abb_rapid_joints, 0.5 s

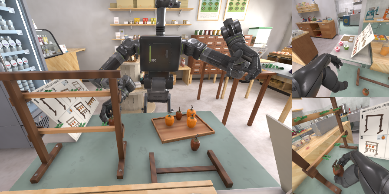R joints 43 40 -57 112 -5 -87 145, 566 -216 131, 75 28 -60, 33 -94 -3, 32, tips 15 22 124, 24 68 125, 6 70 125, -10 42 56, -22 42 51. L joints 59 51 -24 117 44 -103 86, 521 304 342, 36 -35 -86, -71 -71 0, 51, tips 15 -14 125, 24 -80 125, 6 -80 126, -10 -40 66, -21 -39 59. Torso joints 266. Base. Camera 1063 -20 491, -90 -7 -43, -8 100 -1
T_ROB_R: MoveAbsJ [42.7,39.9,-57.1,111.7,-5.0,-86.7,145.2], vmax, fine, tool0;
T_ROB_R: g_MoveTo 32.0;
T_ROB_R: Set_thumb [15.2,22.0,124.4];
T_ROB_R: Set_index [23.7,68.5,125.3];
T_ROB_R: Set_middle [6.3,69.6,125.3];
T_ROB_R: Set_ring [-10.3,41.8,56.0];
T_ROB_R: Set_little [-21.8,41.7,50.9];
T_ROB_L: MoveAbsJ [59.4,50.8,-23.9,117.2,44.0,-103.2,86.5], vmax, fine, tool0;
T_ROB_L: g_MoveTo 51.1;
T_ROB_L: Set_thumb [15.2,-13.7,124.5];
T_ROB_L: Set_index [23.8,-79.6,125.3];
T_ROB_L: Set_middle [5.8,-79.9,125.5];
T_ROB_L: Set_ring [-10.1,-40.4,65.7];
T_ROB_L: Set_little [-21.2,-39.2,59.4];
Set_torso [265.6];
Set_base [0.0,0.0,0.0];

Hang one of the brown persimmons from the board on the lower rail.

T_ROB_R: MoveAbsJ [43.8,37.4,-57.3,104.8,-10.4,-84.8,148.9], vmax, fine, tool0;
T_ROB_R: g_MoveTo 17.4;
T_ROB_R: Set_thumb [15.2,37.0,121.4];
T_ROB_R: Set_index [22.7,60.6,123.5];
T_ROB_R: Set_middle [6.1,62.8,123.3];
T_ROB_R: Set_ring [-10.5,42.0,55.9];
T_ROB_R: Set_little [-21.4,41.7,50.8];
T_ROB_L: MoveAbsJ [59.6,50.8,-23.9,117.3,44.1,-103.5,86.5], vmax, fine, tool0;
T_ROB_L: g_MoveTo 51.5;
T_ROB_L: Set_thumb [15.2,-13.8,124.5];
T_ROB_L: Set_index [23.8,-79.8,125.3];
T_ROB_L: Set_ring [-10.2,-40.3,65.7];
T_ROB_L: Set_little [-20.9,-39.3,59.4];
Set_base [0.2,-0.1,0.0];
